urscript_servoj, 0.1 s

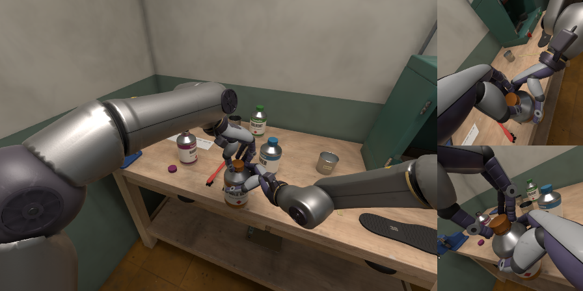R joints 2 16 130 140 28 -105, 491 -69 127, 30 81 -50, 94 -35 0, 75, tips 16 12 137, 28 108 139, 6 99 138, -16 102 134. L joints -40 31 79 -1 48 -26, 485 -80 202, 2 0 -100, -46 89 -1, 33, tips 22 -28 137, 25 -76 139, 5 -78 138, -14 -71 134. Camera 58 -4 580, 81 -4 -59, -4 -100 0
servoj([0.0267, 0.2734, 2.2699, 2.4521, 0.4853, -1.8307]) # right
rq_move(74) # right
set_thumb([0.016, 0.012, 0.137]) # right
set_index([0.028, 0.108, 0.139]) # right
set_middle([0.006, 0.099, 0.138]) # right
set_ring([-0.016, 0.102, 0.134]) # right
servoj([-0.7052, 0.5472, 1.3720, -0.0105, 0.8425, -0.4458]) # left
rq_move(176) # left
set_thumb([0.022, -0.028, 0.137]) # left
set_index([0.025, -0.076, 0.139]) # left
set_middle([0.005, -0.078, 0.138]) # left
set_ring([-0.014, -0.071, 0.134]) # left

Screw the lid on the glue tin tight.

servoj([0.0411, 0.2663, 2.2499, 2.3824, 0.4673, -1.7681]) # right
rq_move(110) # right
set_thumb([0.018, 0.045, 0.132]) # right
set_index([0.031, 0.099, 0.141]) # right
set_middle([0.004, 0.085, 0.136]) # right
set_ring([-0.018, 0.096, 0.135]) # right
servoj([-0.7117, 0.5344, 1.3134, -0.0381, 0.9040, -0.3958]) # left
rq_move(146) # left
set_thumb([0.019, -0.019, 0.137]) # left
set_index([0.026, -0.085, 0.138]) # left
set_middle([0.005, -0.086, 0.138]) # left
set_ring([-0.015, -0.082, 0.134]) # left
